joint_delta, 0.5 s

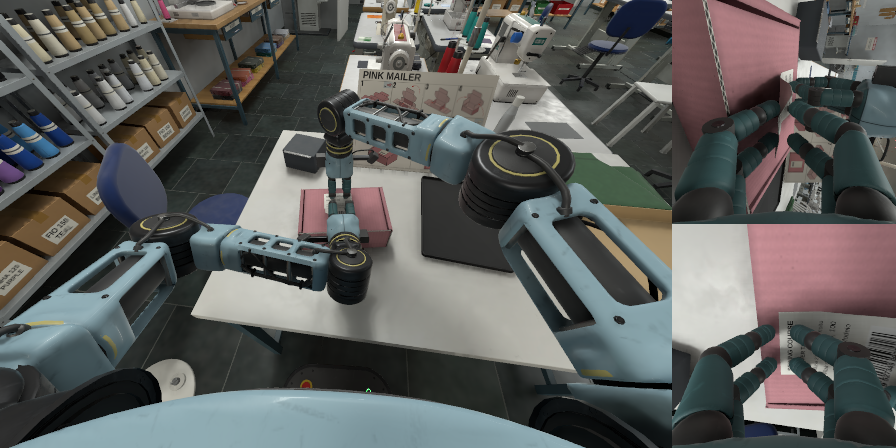R joints 95 -3 -104 48 101 -81 -136, 568 22 895, 5 1 -100, -99 -10 -5, 13, tips 18 -15 131, 19 13 130, -19 13 130, -19 -15 131. L joints 64 18 -93 120 -2 -107 -85, 470 14 914, 90 9 -43, 42 4 91, 7, tips 19 12 130, 19 -11 131, -19 -13 132, -19 11 131. Torso joints 640. Base. Head 3 53. Camera 124 5 1332, 60 3 -80, 6 -100 0

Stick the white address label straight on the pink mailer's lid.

R490499495497496511498505t501501500i500505503m500507503r500500500 L501496500513500485498509t500505500i500494500m500494498r500505500 T499 B500500500 E500499
